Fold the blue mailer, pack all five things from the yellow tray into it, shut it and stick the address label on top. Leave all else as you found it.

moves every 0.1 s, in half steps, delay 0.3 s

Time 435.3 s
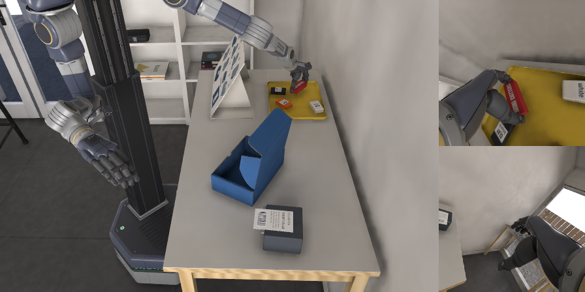C540 R434663415542581460560442445088t515495625i521598626m504598625r488599622l472599605e382676512 L582727622501600502433502426084t515502624i523404625m506403625r490460558l479461553e526631553

L491432454498520500500e484470451
L481456432500526500500e469486440
L471476414500532500500
L467488402500534500500
L466492399500534500500
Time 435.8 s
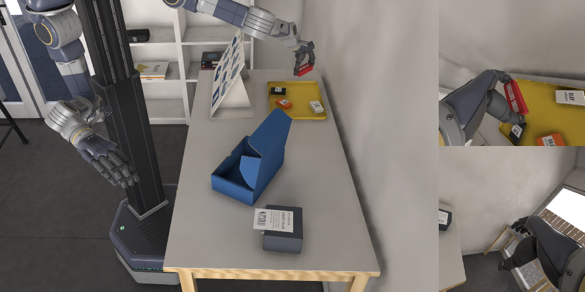C540 R434663415542581460560442445088t515495625i521598626m504598625r488599622l472599605e382676512 L584703615501600501424502435084t515502624i523404625m506403625r490458556l478459551e525618541

L465492401500534502500e439510442
L465492401498536502500e440504448
L463494403498536500500e435506453
L456496410500534500500e430510458
L445502416500534502500e425516464
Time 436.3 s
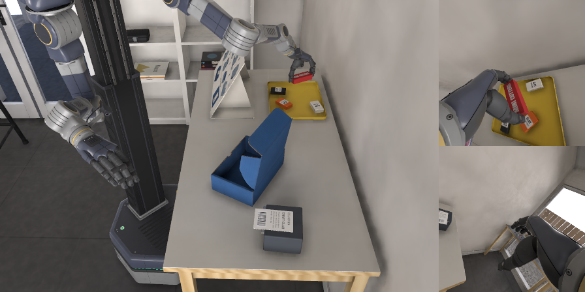C540 R434663415542582460560442445088t515495625i521598626m504598625r488599622l472599605e382676512 L576699589502600502408502462084t515502624i523404625m506403625r490458556l478459551e509622522

L431508426498536502500e420526471
L421512435498536500500e415528476
L416514440498534500500e410528481
L414516442500534502500e407524489
L412518443500536502500e406518493
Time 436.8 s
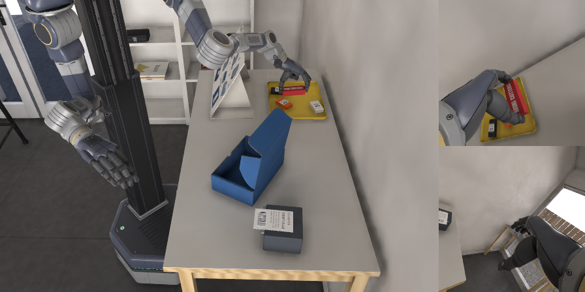C540 R433663415542581460560442445088t515495625i521598626m504598625r488599622l472599605e382676512 L563699565502600501400502495084t515502624i523404625m506403625r490458556l478459551e488626511

L412518441498536502500e407512497
L414516442498534502500e406508503
L417516438500532500500e406494505
L422518433500528500500e412482506
L431518426500522502500e420470505
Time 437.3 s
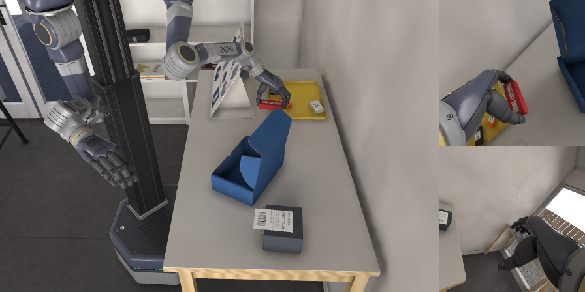C540 R433663415542581460560442445088t515495625i521598626m504598625r488599622l472599605e382676512 L540703548502600500404502528084t515502624i523404625m506403625r490458556l478459551e462632508

L438516419500516502500e428458505
L445516414500510502500t500481501i500511501r499499500l500499500e439452504
L450516411500508502500e448454506
L456512408500508500500e463450502
L467508404e478448497
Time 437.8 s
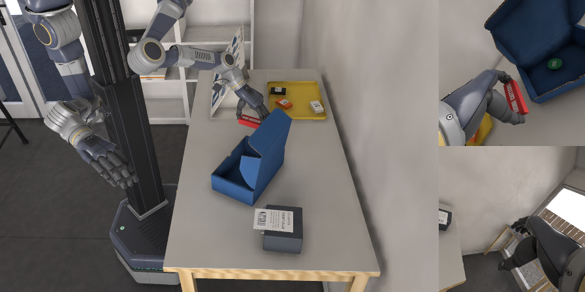C540 R433663415542581460560442445088t515495625i521598626m504598625r488599622l472599605e382676512 L520708528502600500413502550084t515502624i523404625m506403625r490458556l478459551e438626509

L473504401e495446491
L480500400e506450489
L482502400e518458487
L485506404e520466487
L490524421e524498490
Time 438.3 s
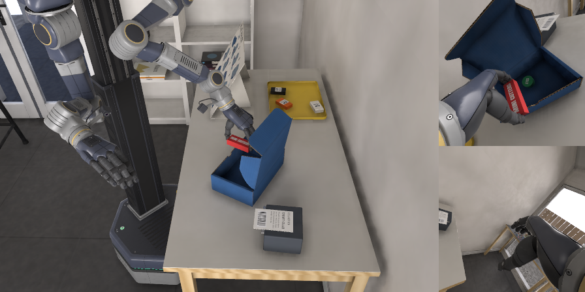C540 R433663415542581460560442445088t515495625i521598626m504598625r488599622l472599605e382676512 L509711501501600500416501554084t515502624i524404625m506403625r489457556l478458551e429612509

L504558452e525550496
L509582481e522580503
L507582497e512584512
L502570502e505572517
L499552504e503556517
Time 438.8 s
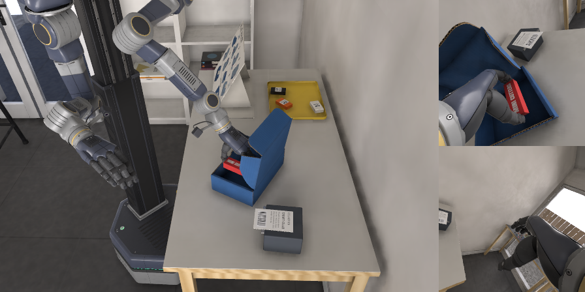C540 R433663415542581460560442445088t515495625i521598626m504598625r488599622l472599605e382676512 L506718478501600500416501554084t515502624i524404625m506403625r489457556l478458551e435610506

L499532504e504536511
L499514504e503516505
L500502502e504506501
Le502502500
hold
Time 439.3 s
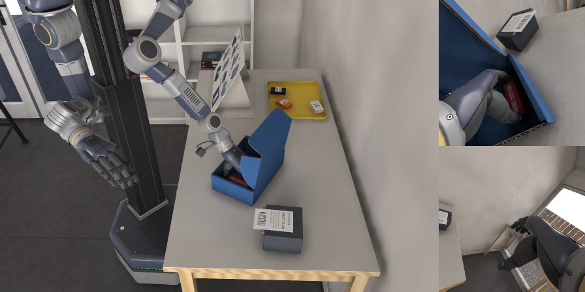C540 R433663415542581460560442445088t515495625i521598626m504598625r488599622l472599605e382676512 L507735478501600500416501554084t515502624i524404625m506403625r489457556l478458551e437627510

hold
hold
hold
L503500505
hold
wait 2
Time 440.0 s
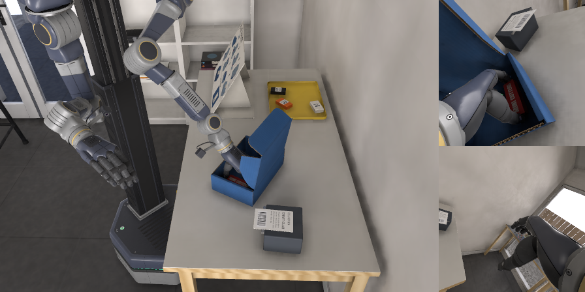C540 R433663415542581460560442445088t515495625i521598626m504598625r488599622l472599605e382676512 L507735477501600499416501554084t515502624i524404625m506403625r489457556l478458551e437627510

Lt501490501i500506501m500505500
Lt500499500i500501500m500501500
Lt500501500i500499500m500499500
Lt500502500i500497500m500497500
Lt500503500i500496500m500496500
Lt500505500i500493500m500493500r500501502l500501501
Lt500506499r500502503l501502503
Lr501503504l501502506
Li499500500r500501506l500500504
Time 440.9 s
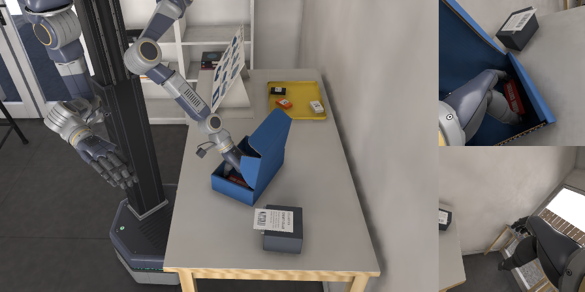C540 R433663415542581460560442445088t515495625i521598626m504598625r488599622l472599605e382676512 L507736478501600500416501554091t515506624i525400625m507400625r489457556l478458551e437628510

Li499500500l500500502
Lr500500504l500500502
hold
Lr500500502
Ll501500501
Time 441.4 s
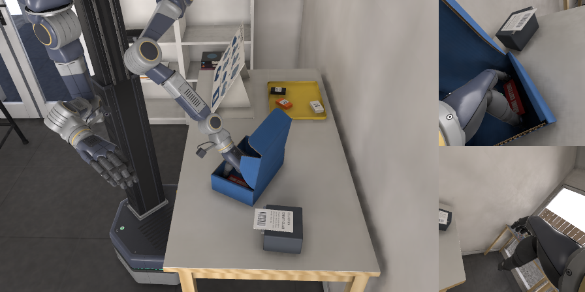C540 R433663415542581460560442445088t515495625i521598626m504598625r488599622l472599605e382676512 L507736478501600500416501554096t515512623i524395624m507394625r490460563l478460556e437627510

hold
hold
Ll500501501
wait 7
L502490502
L503470505498498500500
L503446507498496500500
L501428504
L497420506e503412478
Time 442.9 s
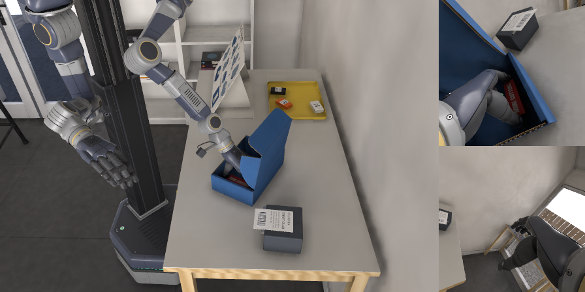C540 R433663415542581460560442445088t515495625i521598626m504598625r488599622l472599605e382676512 L507735478501600500416501554096t515512623i524395624m507394625r490460566l478461559e437627510

L488416510e498408486
L488430512e493426495
L492466509e494462499
L497492504e502490498
Le504500499
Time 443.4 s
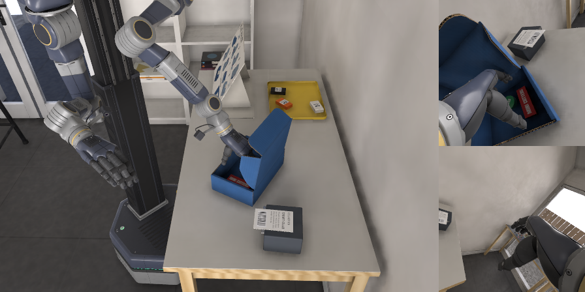C540 R433663415542581460560442445088t515495625i521598626m504598625r488599622l472599605e382676512 L507716479502600499415502553096t515512623i524395624m507394625r490460566l478461559e435608506

hold
hold
hold
hold
hold
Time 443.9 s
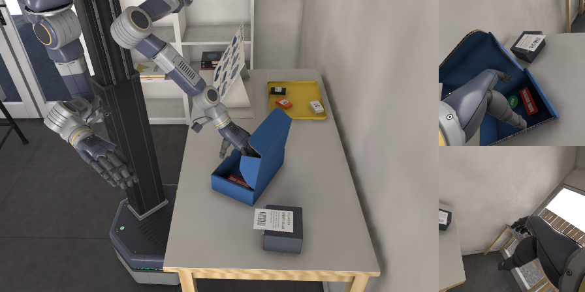C540 R433663415542581460560442445088t515495625i521598626m504598625r488599622l472599605e382676512 L506711479501600499415502553096t515512623i524395624m507394625r490460566l478461559e434603506

hold
L508498548t500487501i500511501m500509500
L515498596t500483501i500515501m500513500
L518498614t500485500i500513500m500513500
L518498612500500500500t500488500i500511500m500513500
L521498611i500505500m500511500
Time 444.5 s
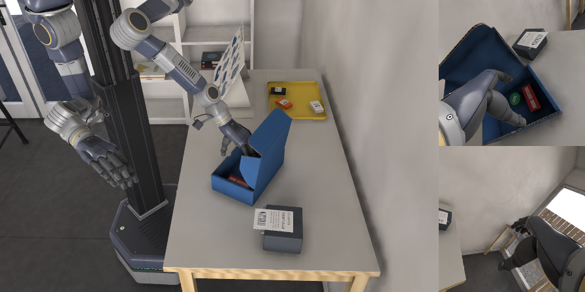C540 R433663414542582461560442445088t515495625i521598626m504598625r488599622l472599605e382676512 L507711486501600499415502553089t515505624i524402626m507400625r490460566l478461559e433604506

L525496609502498500500i500505500m500505500
L536492605502496500500t500497500i500501500m499500500e533548497
L547490601502492500500t501492500i500503500m500502500r500500499l501500499
L553490596502490502500t500498500i500501500m500502500r501500500l501500500
L558488592502488502500t500502500i500501500r500500501
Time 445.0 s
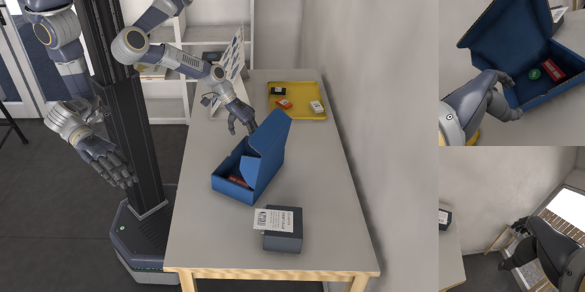C540 R433663415542581460560442445088t515495625i521598626m504598625r488599622l472599605e382676512 L513710516502600500415502552059t515489624i524416625m507416625r490460566l478461559e429619511

L563486587504482501500r500500501e580534493
L567486578506476501500t500503500e585516489
L572486568508470501500e587500488
L575486565508464501500e589488488
L577486563508462501500e593476491
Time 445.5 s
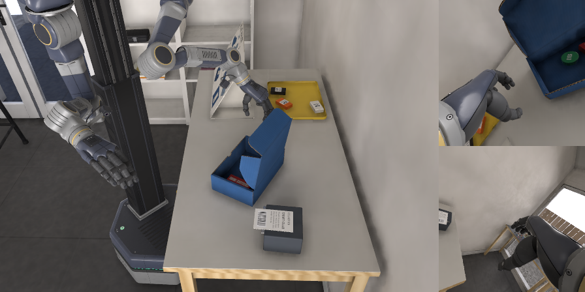C540 R433663415542581460560442445088t515495625i521598626m504598625r488599622l472599605e382676512 L528707541500600502409499541056t515488624i523417625m506417625r490460566l479461559e447631509

L575486565510464500500e594470497
L570488570510464500500
L563492575510462502500
L552496581510462502500
L543500586510464500500e581478525
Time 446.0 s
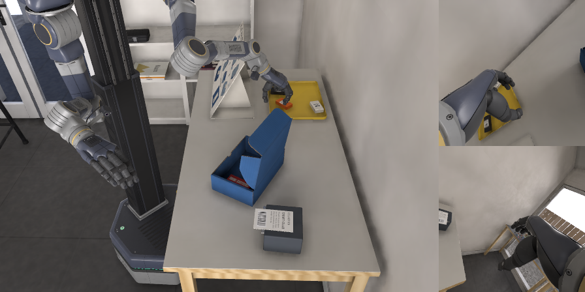C540 R433663415542581460560442445088t515495625i521598626m504598625r488599622l472599605e382676512 L549704559496599510400496508057t515489624i523417625m506417625r490460566l479461559e472628507

L538504591508464499500e584476532
L536506591508464501500
L532510588510464502500
L527520581510466500500
L511548558508472499500e557492548
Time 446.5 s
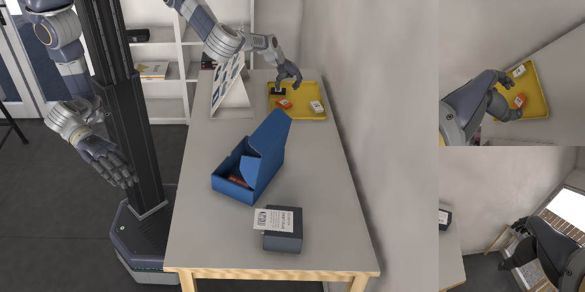C540 R433663415542581460560442445088t515495625i521598626m504598625r488599622l472599605e382676512 L562704582490598515404494473057t515489624i523417625m506417625r490460566l479461559e497621513

L497570532506478501500e544504543
L492552513504488501500e522508526
hold
L496500499
hold
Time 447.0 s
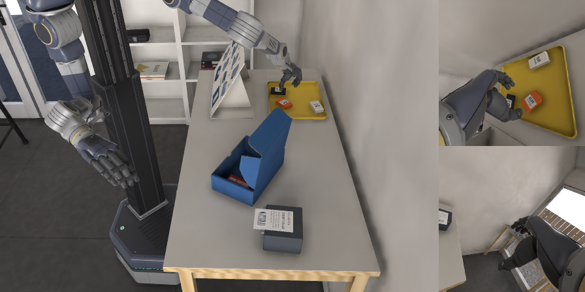C540 R434663415542581460560442445088t515495625i521598626m504598625r488599622l472599605e382676512 L566716598484597518415496448057t515489624i523417625m506417625r490460566l479461559e515617526

hold
hold
L496498501
L494498501
hold
hold
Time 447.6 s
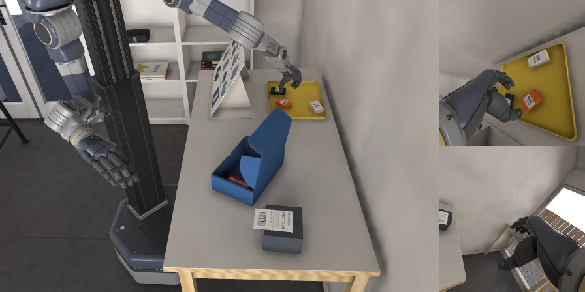C540 R434663415542581460560442445088t515495625i521598626m504598625r488599622l472599605e382676512 L565716598484597519415496448057t515489624i523417625m506417625r490460566l479461559e515618527

hold
L496512501494494497500
L494526501490490496500
L492532501488488496500
L494530499489488494500
L492530501489488494500
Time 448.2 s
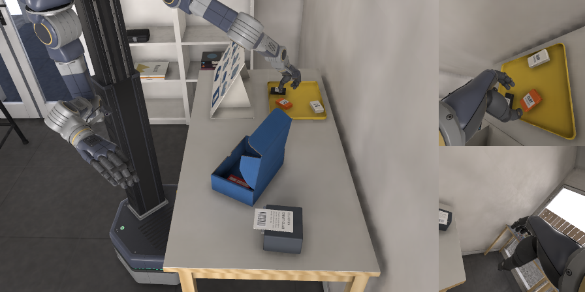C540 R433663415542581460560442445088t515495625i521598626m504598625r488599622l472599605e382676512 L565717598485597517416496446057t515489624i523417625m506417625r490460566l479461559e515619527

L492530501490488496500
L494532499492492497500
L496534499496496497500
L496536501498498500500
L498532502
